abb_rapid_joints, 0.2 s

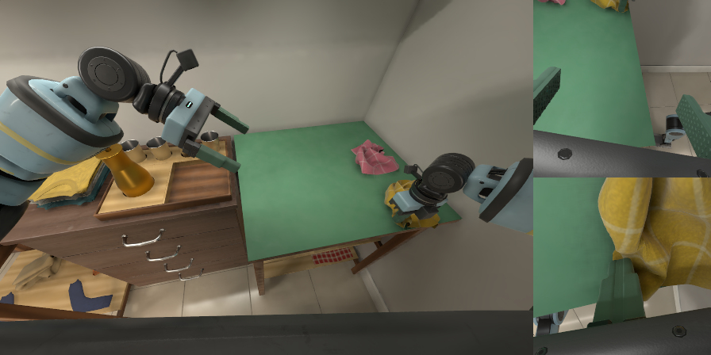R joints 101 71 -92 106 79 -77 29, 449 -412 14, 0 -4 -100, 14 -99 4, 0. L joints 99 40 -55 106 112 -69 -33, 476 52 284, -7 -82 -57, -100 8 0, 110. Torso joints 407. Base. Camera 190 0 510, 66 -1 -75, -2 -100 0
T_ROB_R: MoveAbsJ [101.3,71.2,-92.1,106.3,78.7,-76.9,28.9], vmax, fine, tool0;
T_ROB_R: g_MoveTo 0.0;
T_ROB_L: MoveAbsJ [98.9,40.0,-55.1,105.9,112.5,-69.2,-33.2], vmax, fine, tool0;
T_ROB_L: g_MoveTo 110.0;
Set_torso [407.1];
Set_base [0.0,0.0,0.0];

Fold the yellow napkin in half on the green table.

T_ROB_R: MoveAbsJ [101.0,71.0,-92.4,105.6,78.4,-76.6,28.6], vmax, fine, tool0;
T_ROB_L: MoveAbsJ [99.0,39.7,-55.2,105.7,112.4,-69.2,-33.1], vmax, fine, tool0;
